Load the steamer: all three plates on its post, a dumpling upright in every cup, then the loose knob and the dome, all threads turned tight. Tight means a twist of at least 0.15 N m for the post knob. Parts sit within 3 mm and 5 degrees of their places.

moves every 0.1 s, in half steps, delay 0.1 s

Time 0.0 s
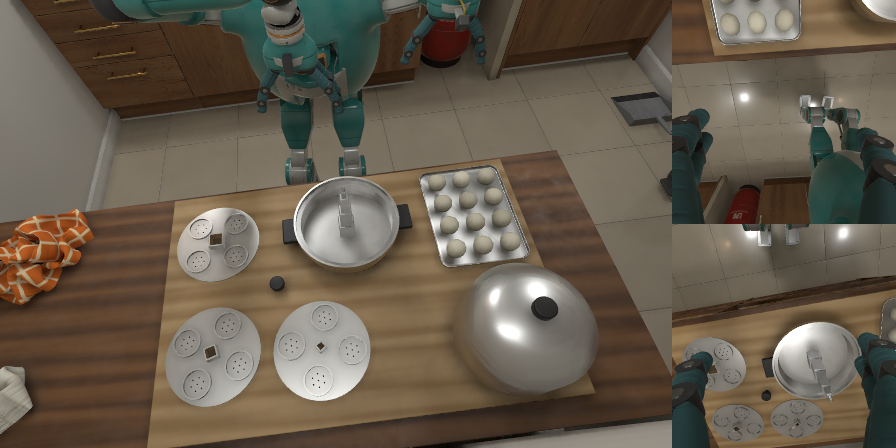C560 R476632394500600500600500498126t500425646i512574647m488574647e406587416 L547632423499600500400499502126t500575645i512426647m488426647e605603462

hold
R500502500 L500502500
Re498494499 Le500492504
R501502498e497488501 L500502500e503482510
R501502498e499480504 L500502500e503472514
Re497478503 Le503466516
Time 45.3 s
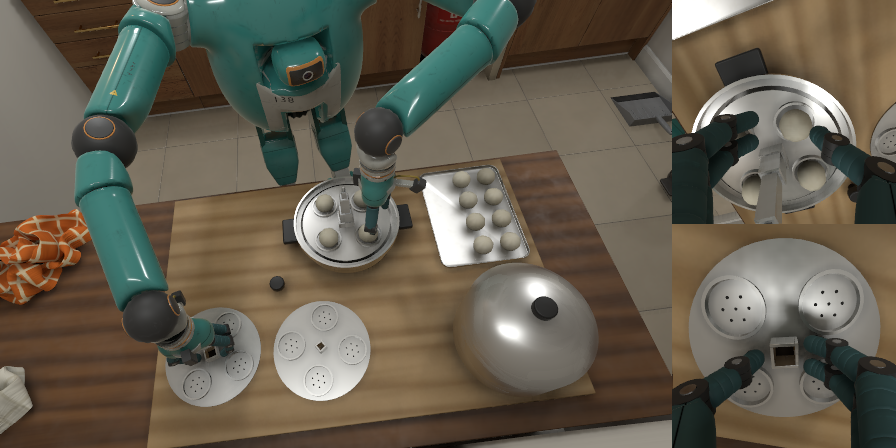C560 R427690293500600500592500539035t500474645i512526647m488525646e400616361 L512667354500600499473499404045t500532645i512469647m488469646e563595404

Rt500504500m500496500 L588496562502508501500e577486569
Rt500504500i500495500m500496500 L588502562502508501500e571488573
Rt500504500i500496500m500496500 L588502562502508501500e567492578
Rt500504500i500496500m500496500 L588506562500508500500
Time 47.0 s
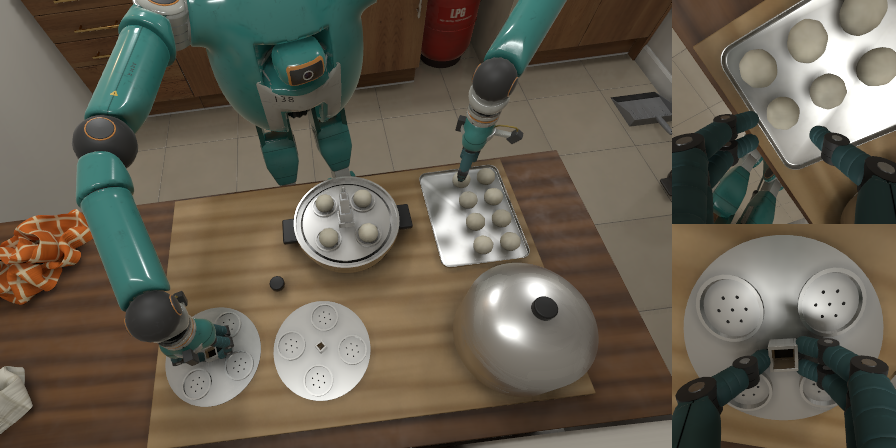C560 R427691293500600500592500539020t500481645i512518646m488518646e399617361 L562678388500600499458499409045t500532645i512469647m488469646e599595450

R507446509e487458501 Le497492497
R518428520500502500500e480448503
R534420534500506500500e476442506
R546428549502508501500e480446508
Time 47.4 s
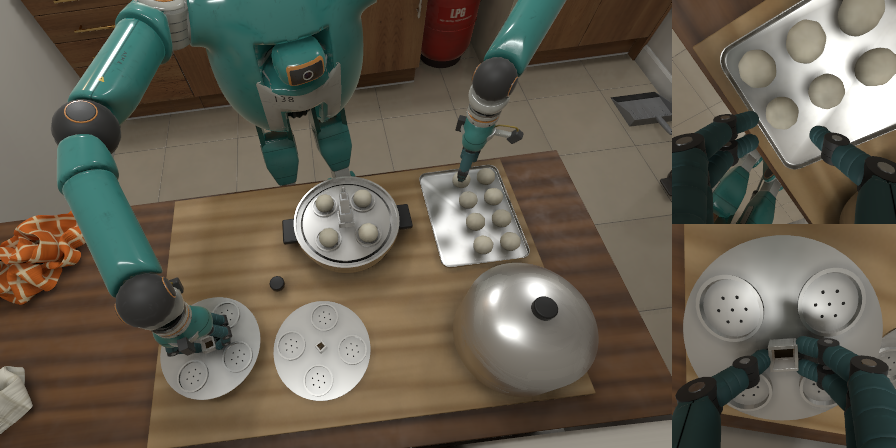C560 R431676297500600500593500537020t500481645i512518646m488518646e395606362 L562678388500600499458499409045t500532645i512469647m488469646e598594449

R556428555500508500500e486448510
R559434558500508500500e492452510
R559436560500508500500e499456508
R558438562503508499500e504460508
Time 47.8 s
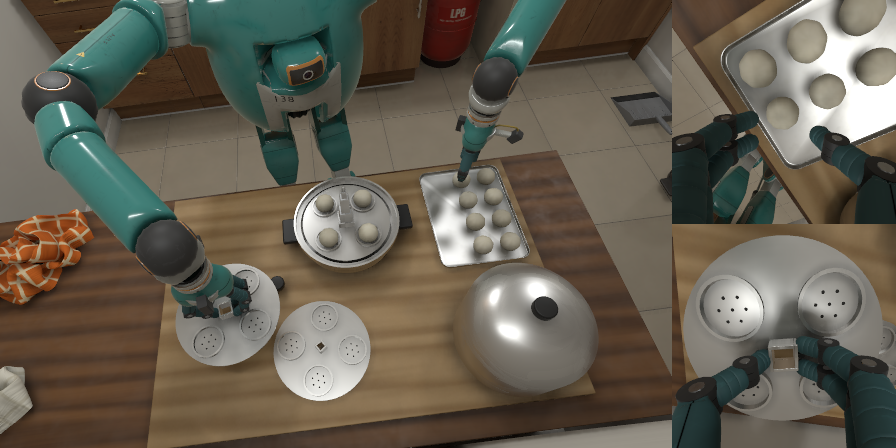C560 R443662310500600499595501531020t500481645i512518646m488518646e393595364 L562678388500600499458499409045t500532645i512469647m488469646e598594449

R559434558501508498500e510458508
R559438560502508501500e517464506
R563440562502508501500e523462508
R564442562500508500500
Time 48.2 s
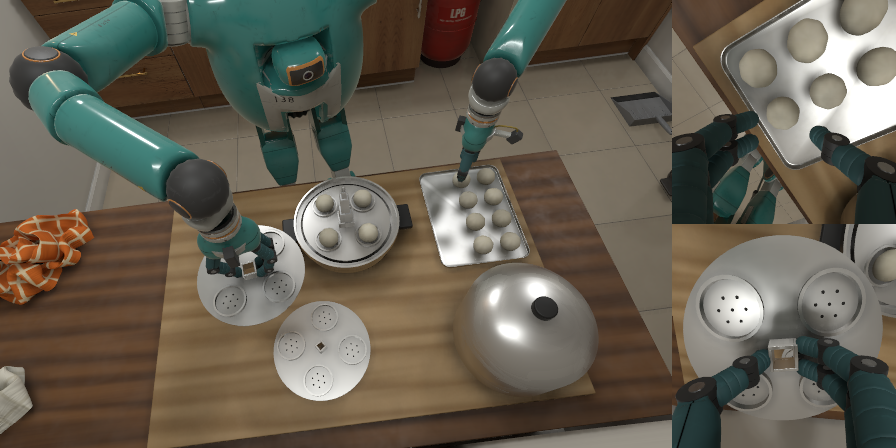C560 R455650321500600500597500526020t500481645i512518646m488518646e395588365 L562678388500600499458499409045t500532645i512469647m488469646e598595449

R567452567500508500500
R568466570501508498500
R572482571503508499500e540476506
R573494574502508501500
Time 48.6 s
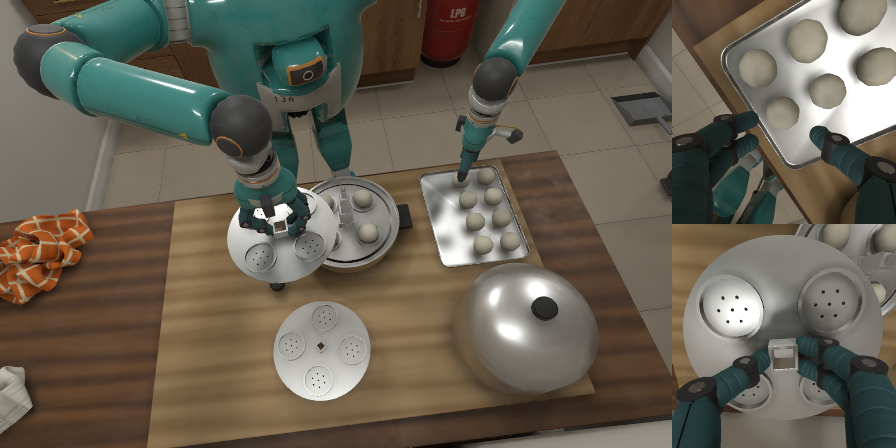C560 R472641337500600500598500519020t500481645i512518646m488518646e403580367 L562678388500600499458499409045t500532645i512469647m488469646e598594449

R575502575500508500500
R574508572501508498500
R567510567501508498500
R559512560500508500500e548494507
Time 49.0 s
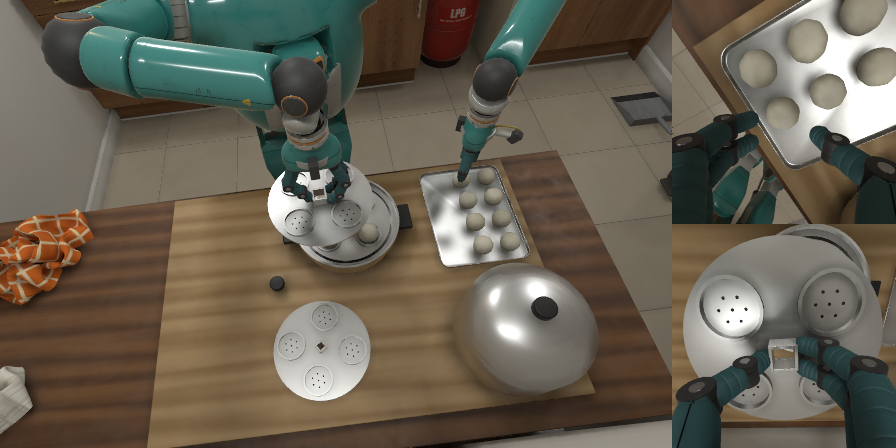C560 R488643353500600500599500513020t500481645i512518646m488518646e415579368 L562678388500600499458499409045t500532645i512469647m488469646e598594449

R544510544e538494508
R526506527500502500500e524498505
R511502510e508498503
R503500503
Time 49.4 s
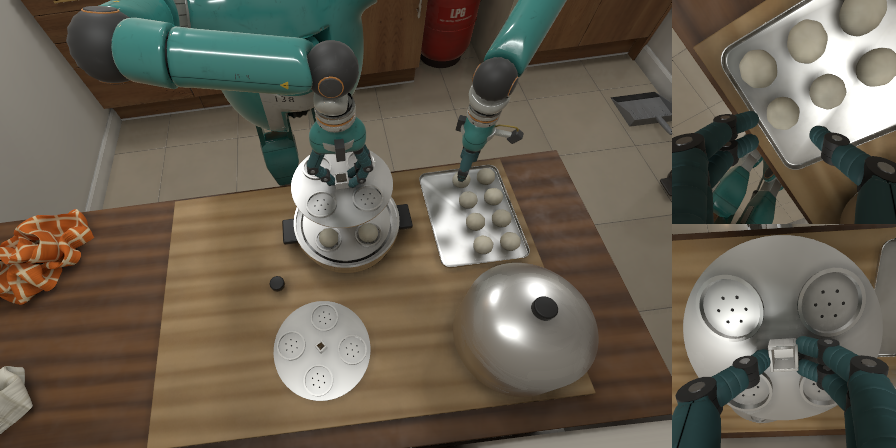C560 R495644359500600499599500510020t500481645i512518646m488518646e421578369 L562678388500600499458499409045t500532645i512469647m488469646e598594449

hold
hold
R498506499501502498500
R498516499
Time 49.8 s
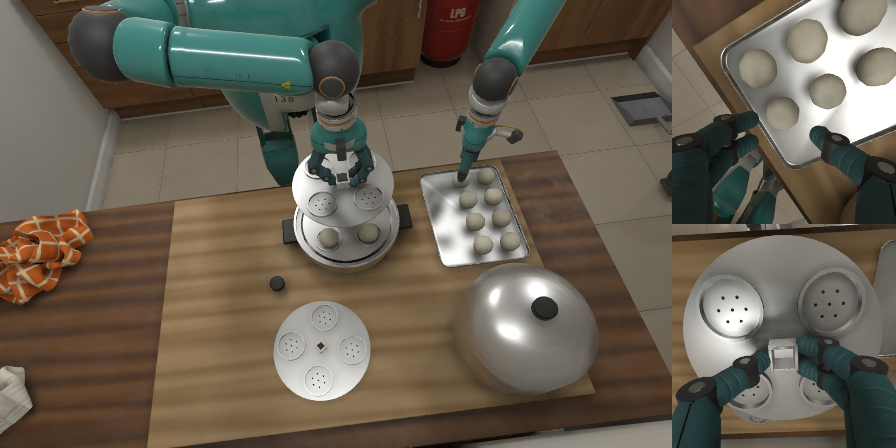C560 R495645359501600500600499510020t500481645i512518646m488518646e421578368 L562678388500600499458499409045t500532645i512469647m488469646e598594449

R498530499
R500536500
R500532500
R500522500
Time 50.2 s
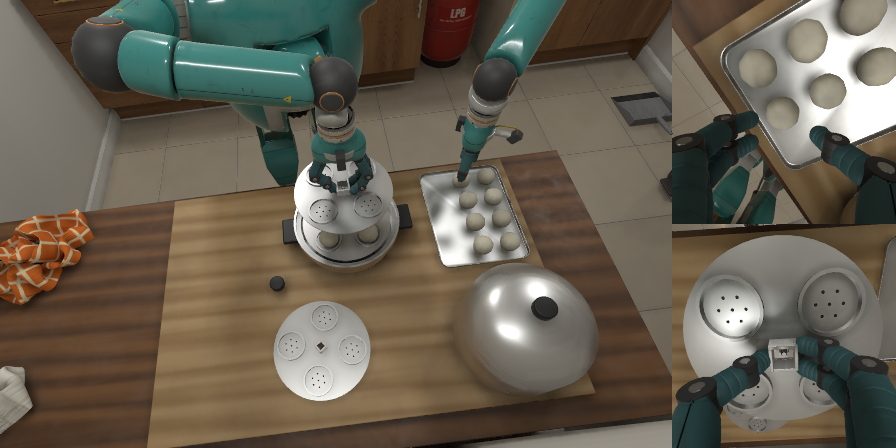C560 R494651359501600500600499510020t500481645i512518646m488518646e421581367 L562678388500600499458499409045t500532645i512469647m488469646e598594449

R500510500
hold
hold
hold
R500502500
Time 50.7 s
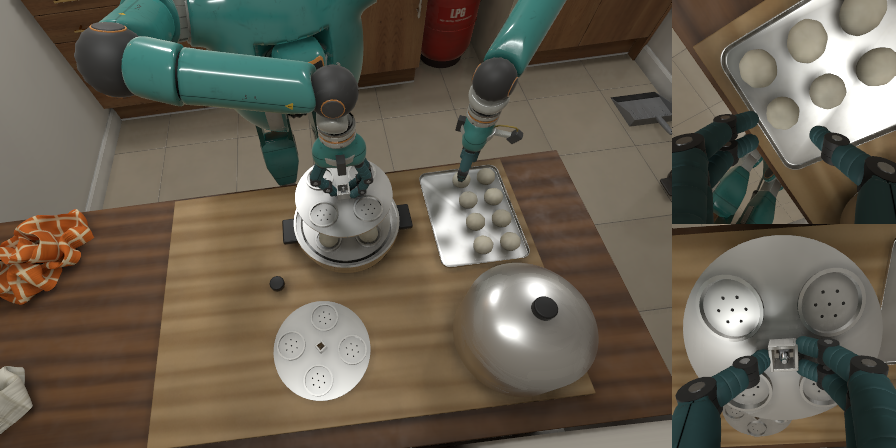C560 R494653359501600500600499510020t500481645i512518646m488518646e421582367 L562678388500600499458499409045t500532645i512469647m488469646e598594449

R502506501
R501510503
R500510500
R500510500
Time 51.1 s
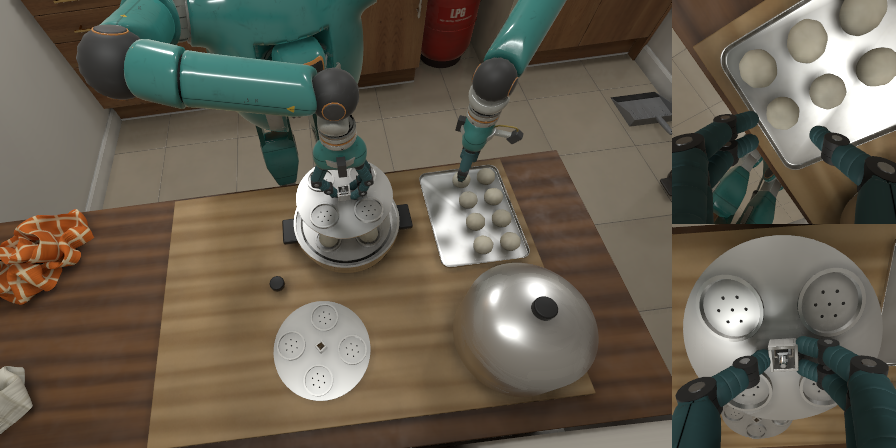C560 R495655359501600500600499509020t500481645i512518646m488518646e421583366 L562678388500600499458499409045t500532645i512469647m488469646e598594449

R500510500
R500510500
R500508500
R500508500
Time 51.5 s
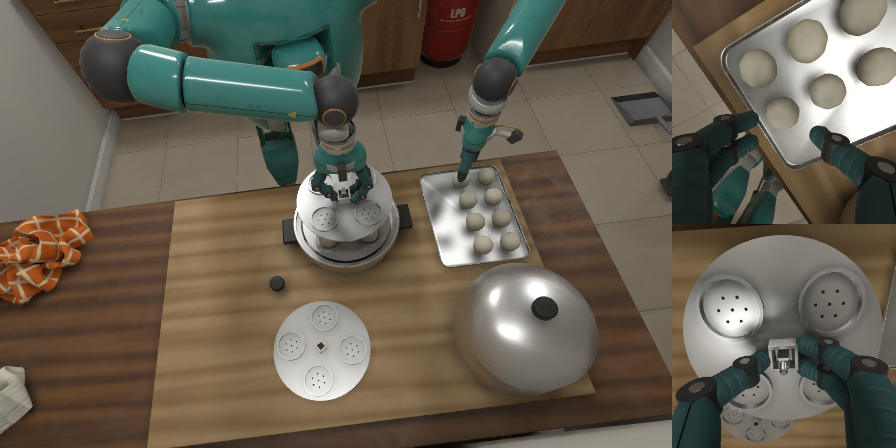C560 R495658359501600500600499509020t500481645i512518646m488518646e422585366 L562678388500600499458499409045t500532645i512469647m488469646e598594449

R499510502e500500500
R499510502
R502510501
R500510500
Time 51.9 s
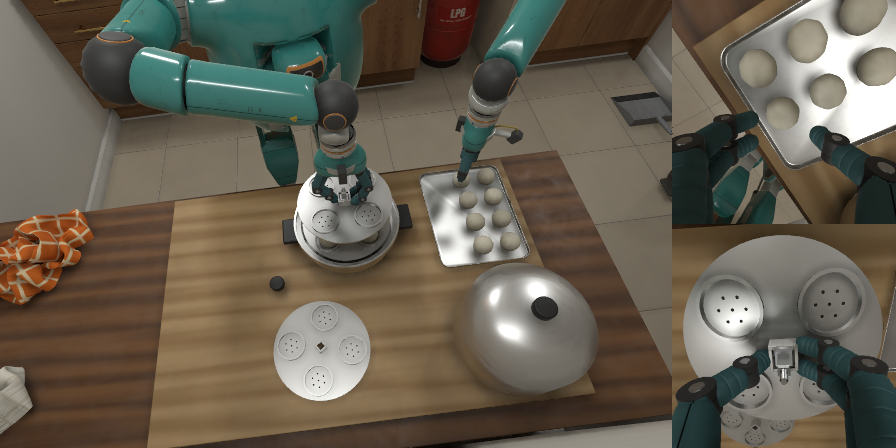C560 R495660359501600500600499510020t500481645i512518646m488518646e422586366 L562678388500600499458499409045t500532645i512469647m488469646e598594449

R500510500
R500510500
R500510500
R500510500
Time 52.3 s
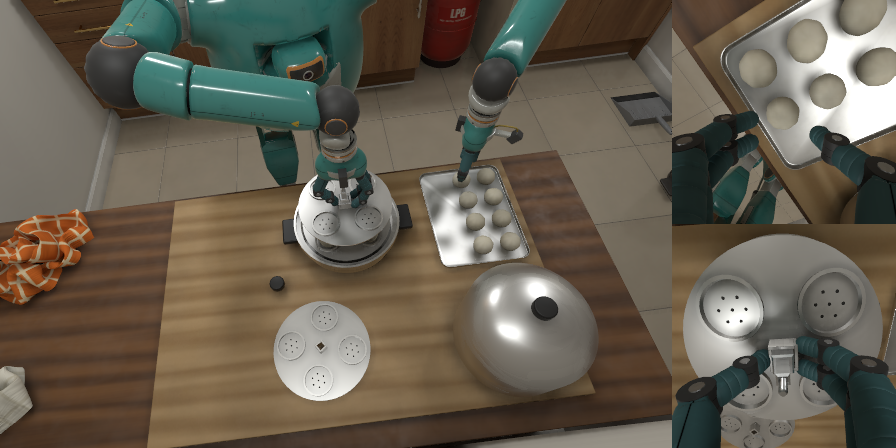C560 R495663359501600500600499509020t500481645i512518646m488518646e422587365 L562678388500600499458499409045t500532645i512469647m488469646e598594449

R500510500
R500510500
R500508500
R500508500
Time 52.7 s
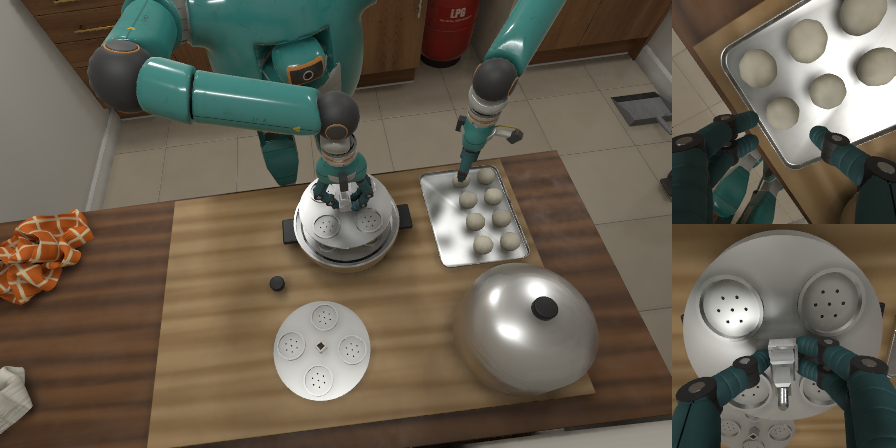C560 R495665359501600500600499509020t500481645i512518646m488518646e422588365 L562678388500600499458499409045t500532645i512469647m488469646e598594449

R500510500
R500510500
R500508500
R500504500
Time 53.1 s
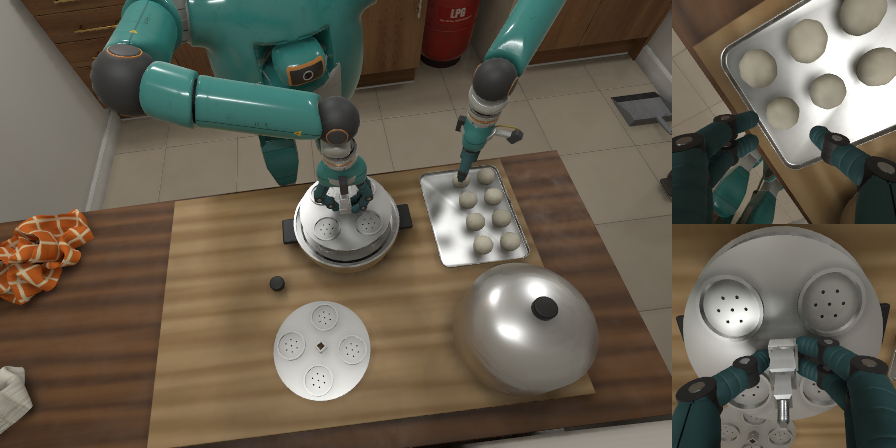C560 R495667359501600500600499509020t500481645i512518646m488518646e423589365 L562678388500600499458499409045t500532645i512469647m488469646e598594449

hold
R500498500
hold
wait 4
R500500500t500508498i500493498m500494499 L500512500
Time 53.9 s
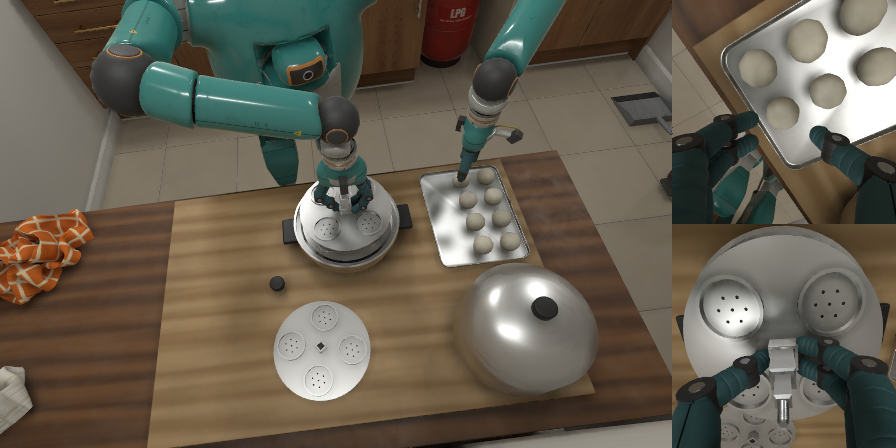C560 R495667359501600500600499509020t500481645i512518646m488518646e423590365 L562678388500600499458499409045t500532645i512469647m488469646e598594449

Rt500501500i500499500m500499500 L500526500
Rt500499500i500501500m500501500 L500540500
Rt500498500i500503500m500503500 L500546500t500496500i500505499m500504500
Rt500497500i500504500m500504500 L500538500t500495500i500506499m500505500
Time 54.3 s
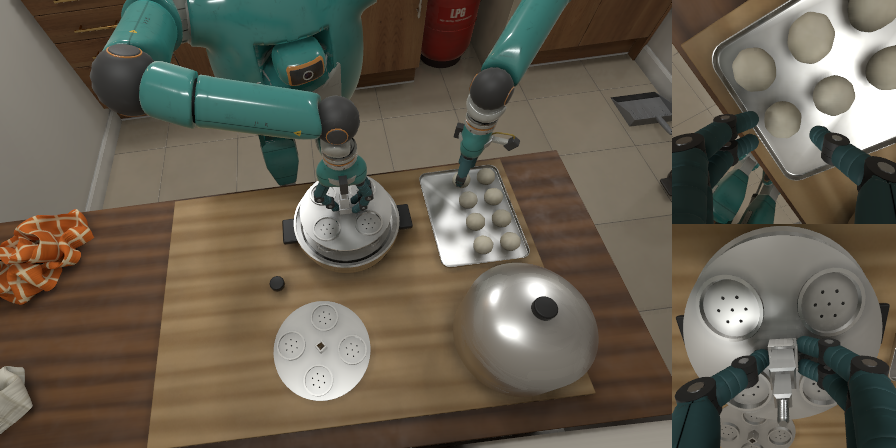C560 R495667359501600500600499509023t500479645i512519646m488519646e423589365 L562684388500600499458499409045t500532645i512469647m488469646e598597448

Rt500495500i500506500m500505500 L500524500
R499490502 L500510500t500495500i500505500m500505500
R500476500m500503500 Lt500495500i500504500m500505500
R501464492499500497500t500498500 Li500504500m500505500
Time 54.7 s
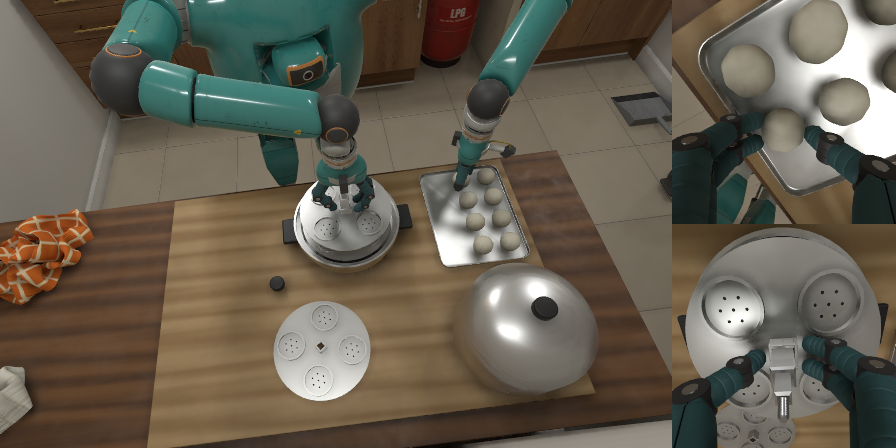C560 R495666359501600500600499510033t500475645i512525646m488524646e422589365 L562689388500600499458499409034t500527645i512475646m488475646e598599446

R501458479499498497500t500504500i500496500m500496500 Lt500499500i500500501m500501500
R503466452495496496500 Lt500497499i500502499m500502499
R504478425491496495500i500495500
R504490410489494494500t500501500i500499500m500499500e501508498 Lt500495499i500504499m500503499
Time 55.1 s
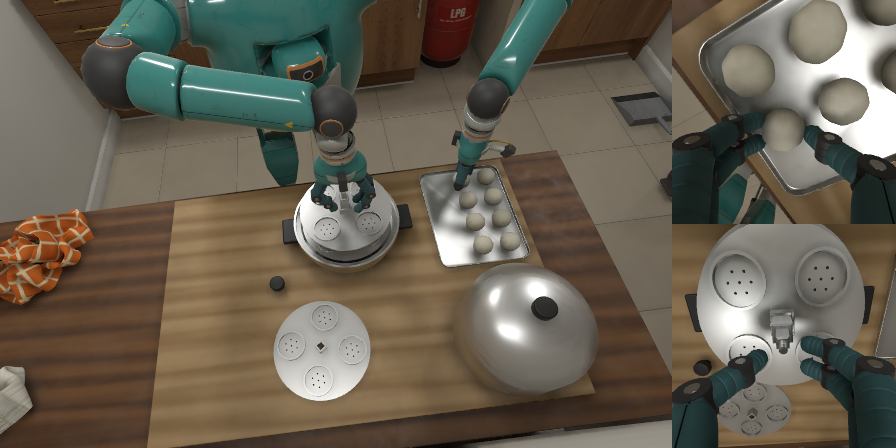C560 R495658349504600496599496512027t500478645i512522646m488521646e421587365 L562689388500600499458499409032t500526646i512476646m488476646e598599446

R504496403489494494500t500503500i500498500m500498500e507512498 Lt500496499
R505500400489494494500t500501500i500499500m500500501e510520497
R504504401488492491500t500503500i500498500m500498500e513524494 L500502500
R501506400488492491500t500501500i500499500m500499500e512526496
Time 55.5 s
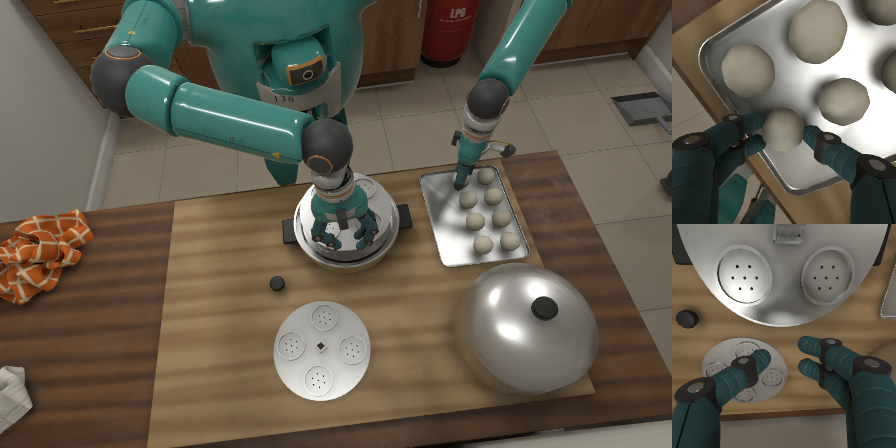C560 R496657330508599490598493516024t500479645i512520646m488521647e422590365 L562689388500600499458499409031t500525645i512476647m488476646e598599446

R494510402488494491500t500503499i500498499m500497499e510528495
R483524408486494493500t500499500i500499500m500499500
R469536416486492493500
R458544425488492491500i500500501
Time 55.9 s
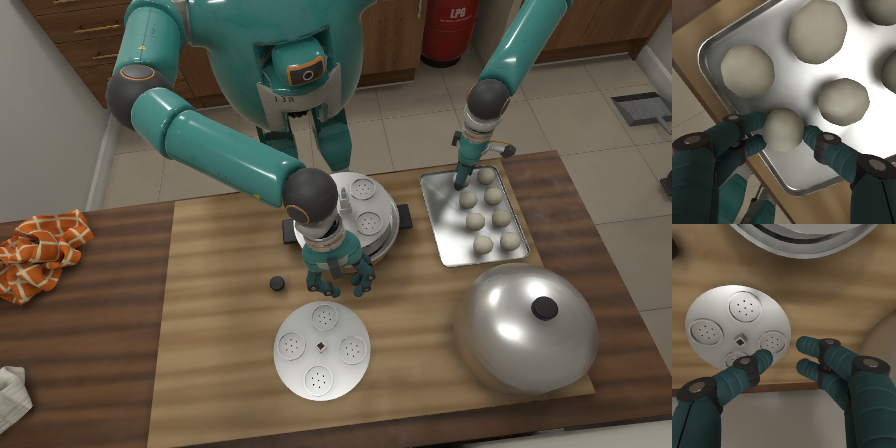C560 R492662308516597481597489524021t500480645i512519646m488519646e423599363 L562689388500600499458499409031t500525645i512477647m488477646e598599446

R450554434488494491500
R451558448489496494500
R460554458491496495500
R476542474
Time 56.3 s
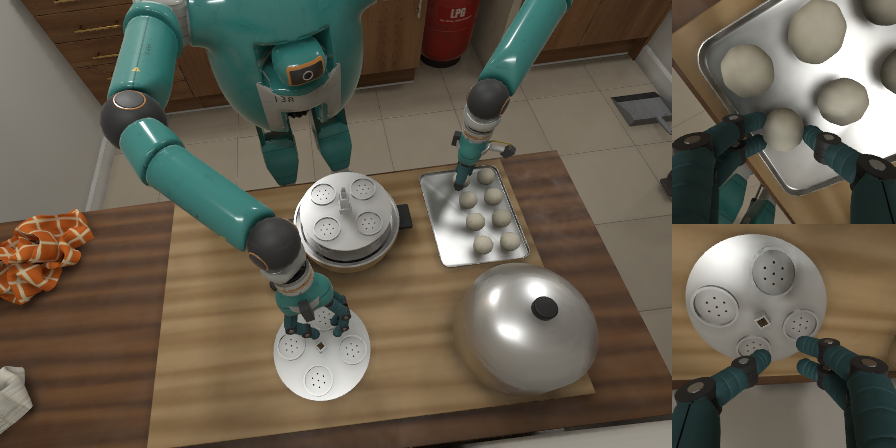C560 R482674295521594475595486528022t500480645i512519647m488519646e416608361 L562689388500600499458499409031t500525645i512477647m488477646e598599446

R488528487496498499500
R497514497
hold
hold
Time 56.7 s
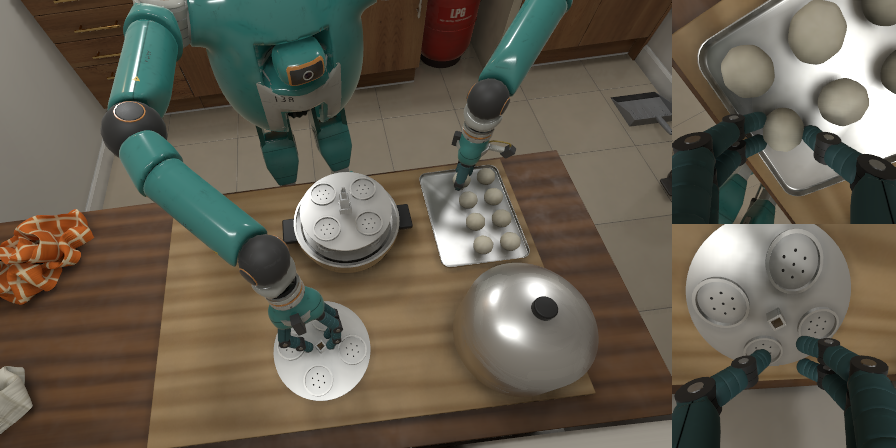C560 R481678294522594473594486530022t500480645i512519647m488519646e415610361 L562689388500600499458499409030t500525645i512477647m488477646e598599446

hold
L500488500
L498472499
R500500500 L492450493500498500500
L481434482500494500500
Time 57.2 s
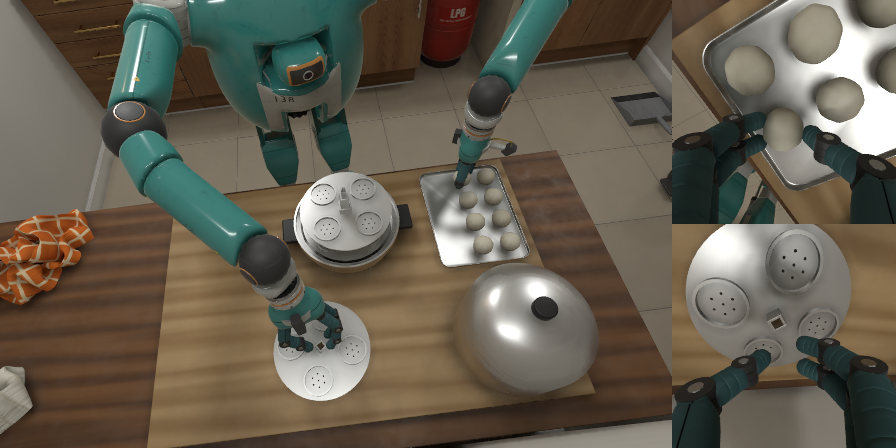C560 R480678294522594473595486530022t500480645i512519647m488519646e415610361 L562685388500600499459499409030t500525645i512477647m488477646e598597447

L463430467501488498500e483472470
L447434453500484500500e473472447
L438440443500482500500
L435446440500482500500
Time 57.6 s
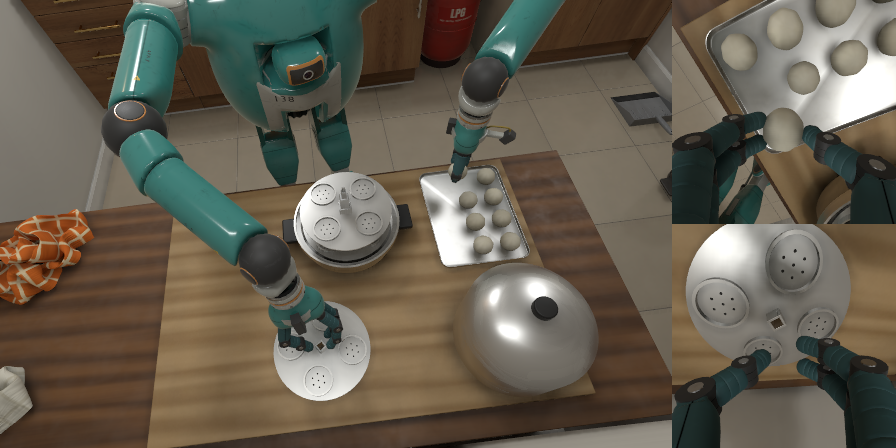C560 R481678294522594473595486530022t500480645i512519647m488519646e415610361 L555672382500600499466499406030t500525645i512477647m488477646e595592442

L433444439500480500500
L432446441500480500500
L432448441500480500500
L433448439500482500500
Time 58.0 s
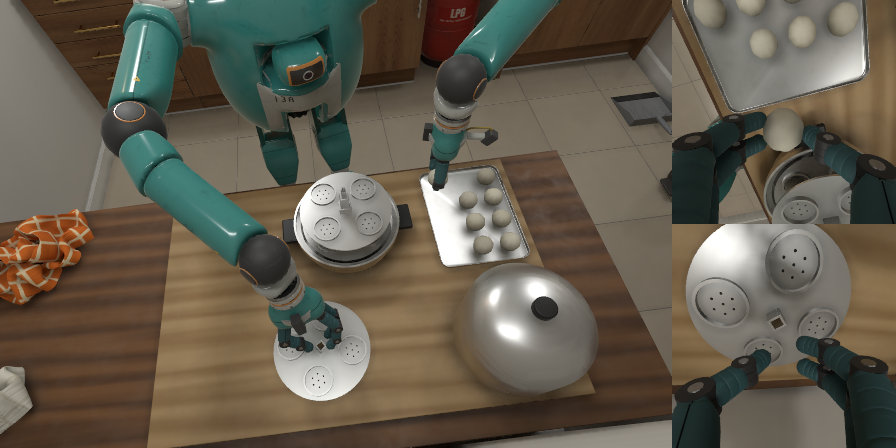C560 R480678294522594473595486529022t500480645i512519647m488519646e415610361 L538658367500600499481499402030t500525645i512477647m488477646e583588424

L430448442500482500500
L426454447500480500500e433476445
Re502494501 L417464454498478499500e430478448
L408474460498480499500e426486451
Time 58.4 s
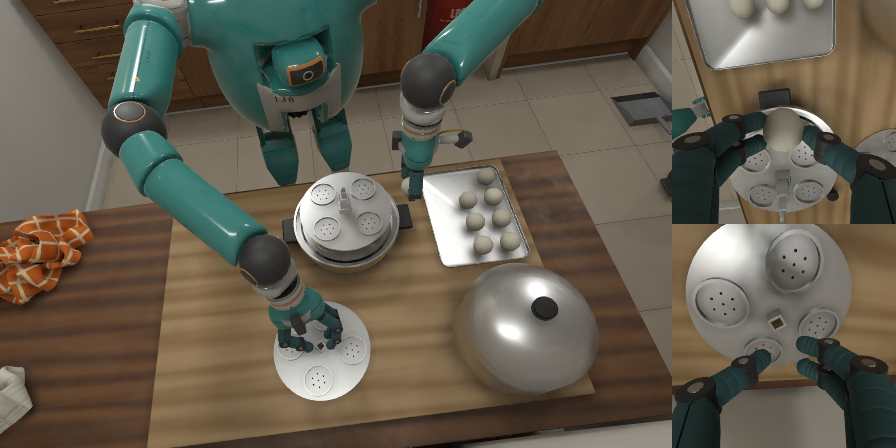C560 R480678294522594473595486529022t500480645i512519647m488519646e415610361 L524649357500600500494500400030t500525645i512477647m488477646e572585414

L402484470499480502500e425490455
L399494478499480502500
L400506482500480500500
L404514484498480499500
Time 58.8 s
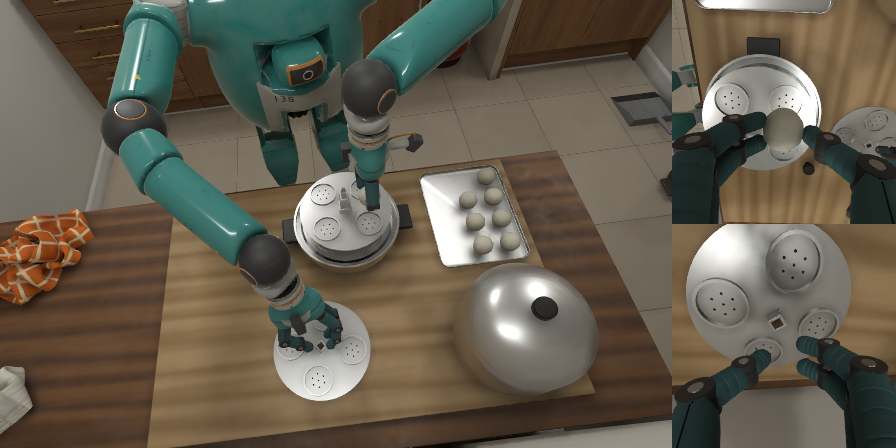C560 R480678294522594474595486530022t500480645i512519647m488519646e416609361 L503645350500600500510500400030t500525645i512477647m488477646e555582404

L419534487498480499500
L443550492499484502500
L472548496499490502500
L490534498500494500500
